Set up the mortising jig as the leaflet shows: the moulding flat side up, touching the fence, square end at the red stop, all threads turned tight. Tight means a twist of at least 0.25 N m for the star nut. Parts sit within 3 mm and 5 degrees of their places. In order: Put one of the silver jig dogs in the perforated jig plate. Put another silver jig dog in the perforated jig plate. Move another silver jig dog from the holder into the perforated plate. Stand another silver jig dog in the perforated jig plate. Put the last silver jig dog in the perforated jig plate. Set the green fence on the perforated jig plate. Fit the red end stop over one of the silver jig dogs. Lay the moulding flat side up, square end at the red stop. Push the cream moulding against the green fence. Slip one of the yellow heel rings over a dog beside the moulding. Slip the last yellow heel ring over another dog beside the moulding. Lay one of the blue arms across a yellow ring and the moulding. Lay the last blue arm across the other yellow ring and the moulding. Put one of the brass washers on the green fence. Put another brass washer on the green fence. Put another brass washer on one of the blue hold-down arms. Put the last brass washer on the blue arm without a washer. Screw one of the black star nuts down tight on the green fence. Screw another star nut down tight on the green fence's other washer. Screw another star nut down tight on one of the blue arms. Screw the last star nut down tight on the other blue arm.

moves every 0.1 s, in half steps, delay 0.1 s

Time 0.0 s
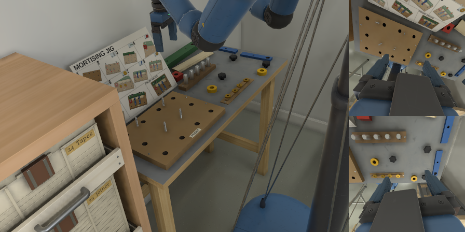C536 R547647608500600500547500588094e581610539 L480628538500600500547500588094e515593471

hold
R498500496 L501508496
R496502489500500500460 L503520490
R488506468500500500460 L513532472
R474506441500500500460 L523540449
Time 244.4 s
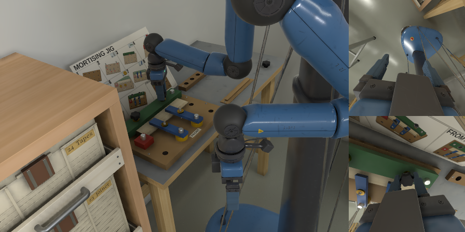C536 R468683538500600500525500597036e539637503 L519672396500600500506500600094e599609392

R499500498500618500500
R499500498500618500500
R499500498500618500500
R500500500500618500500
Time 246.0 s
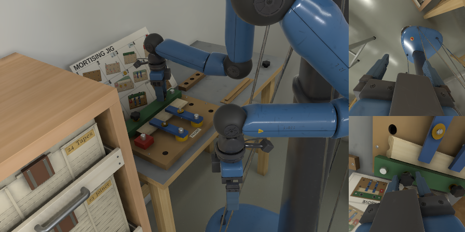C536 R468684538500600500481500402046e540637503 L519672396500600500506500600094e599609392

R500500500500452500500
R501500502500408500500
R501500502500388500500
R500500500500386500500
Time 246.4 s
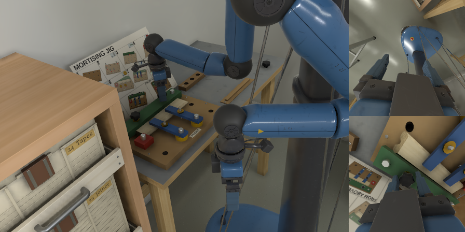C536 R468684538500600500528500404046e540637503 L519672396500600500506500600094e599609392

R500500500500386500500
R500498500500386500500
R500498500500386500500
R500500500500384500500
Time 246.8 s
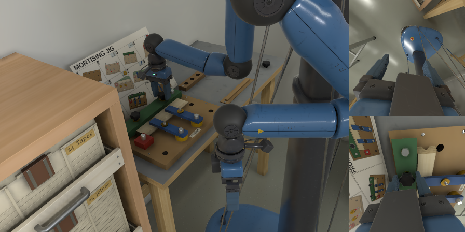C536 R468684538500600500591500458046e540637503 L519672396500600500506500600094e599609392

R500500500500384500500
R500500500500386500500
R500500500500386500500
R500500500500384500500
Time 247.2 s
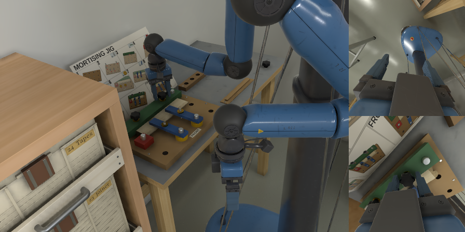C536 R468684538500600500590500543046e540637503 L519672396500600500506500600094e599609392

R500500500500384500500
R500500500500386500500
R500498500500386500500
R500498500500386500500
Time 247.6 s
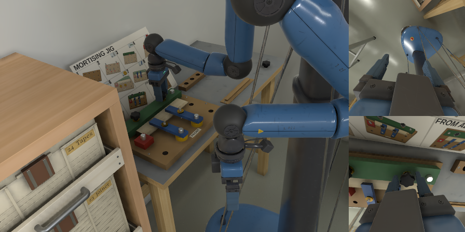C536 R468684538500600500526500597046e540637503 L519672396500600500506500600094e599609392

R500500500500384500500
R500500500500384500500
R500500500500386500500
R500500500500386500500
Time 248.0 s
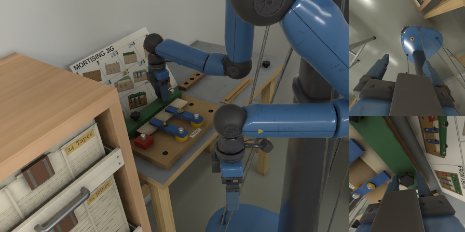C536 R468684538500600500442500582046e539637503 L519672396500600500506500600094e599609392

R500500500500386500500
R500498500500384500500
R500498500501384502500
R500500500501386502500
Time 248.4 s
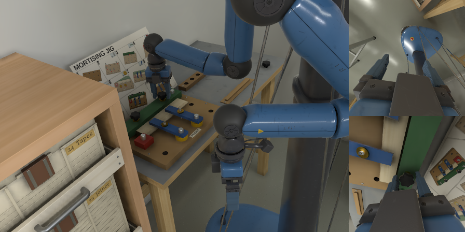C536 R468684538500600500400500508046e539637504 L519672396500600500506500600094e599609392

R502500499500386500500
R500500500500390500481
R500500500500422500500
R500500500500456500500
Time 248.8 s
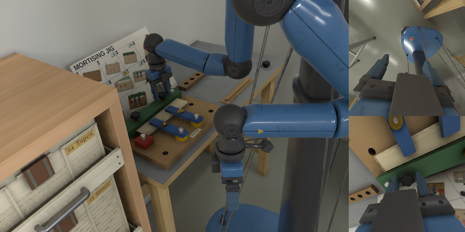C536 R468684538500600500426500433046e540637503 L519672396500600500506500600094e599609392

R500500500500482500500
hold
hold
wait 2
R499500498500550500500
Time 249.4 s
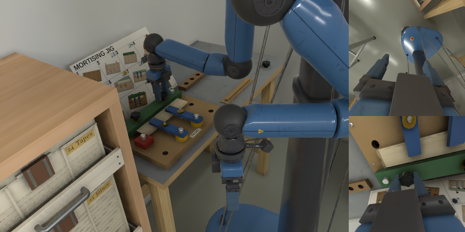C536 R468684538500600500435500424036e540637503 L519672396500600500506500600094e599609392

R499500498500598500500
R500500500500616500500
R500500500500618500500
R500500500500618500500
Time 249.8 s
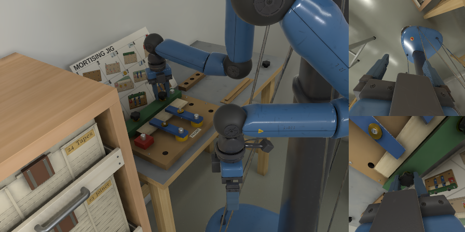C536 R468684538500600500401500484036e540637503 L519672396500600500506500600094e599609392

R499500498500616500500
R499500498500616500500
R499500498500618500500
R500500500500618500500
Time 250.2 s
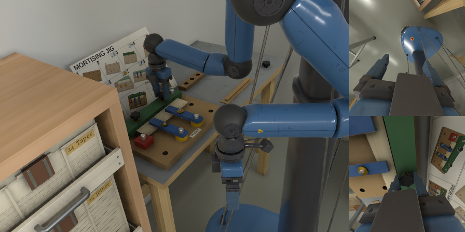C536 R468684538500600500425500566036e540637503 L519672396500600500506500600094e599609392

R500500500500618500500
R499500498500616500500
R499500498500616500500
R499500498500618500500
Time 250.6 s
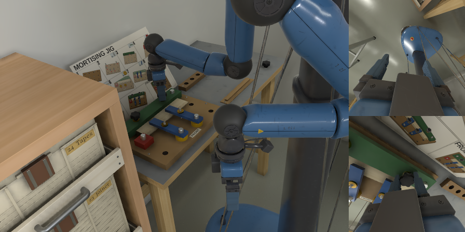C536 R468684538500600500503500600036e540637503 L519672396500600500506500600094e599609392

R500500500500618500500
R499500498500618500500
R499500498500618500500
R499500498500616500500
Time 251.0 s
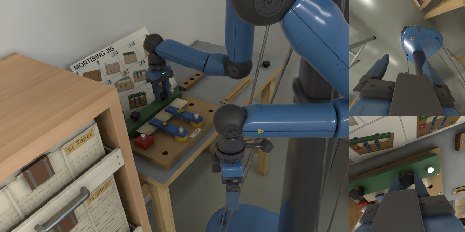C536 R468684538500600500580500560036e540637503 L519672396500600500506500600094e599609392

R499500498500616500500
R499500498500618500500
R499500498500618500500
R499500498500616500500
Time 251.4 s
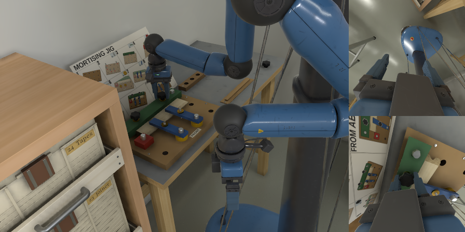C536 R468684538500600500597500476036e540637503 L519672396500600500506500600094e599609392

R499500498500616500500
R499500498500618500500
R499500498500612500500
R499500498500584500500
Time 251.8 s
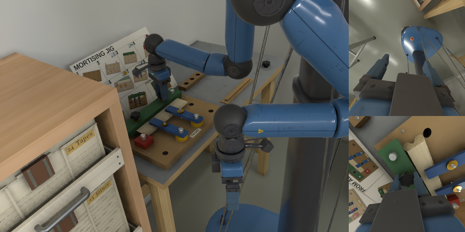C536 R468684538500600500544500410036e540637503 L519672396500600500506500600094e599609392

R499500498500556500500
R499500498498542501500
R499500498498538501500
R499500498500538500500
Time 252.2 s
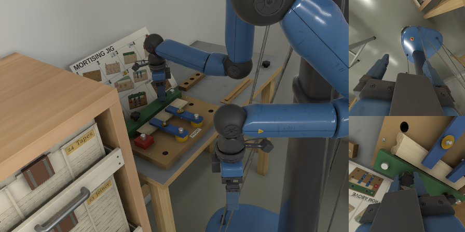C536 R468684538500600500502500400036e540637503 L519672396500600500506500600094e599609392

R499500498500536500510
R499500498500522500500
hold
hold
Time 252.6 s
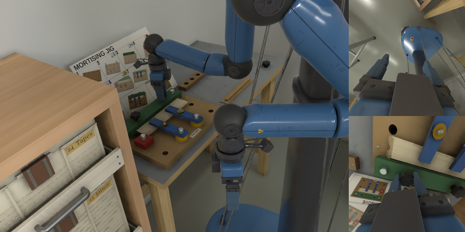C536 R468684538500600500481500402036e540637503 L519672396500600500506500600094e599609392

hold
hold
R500500500500496500500
R501500502500484500500
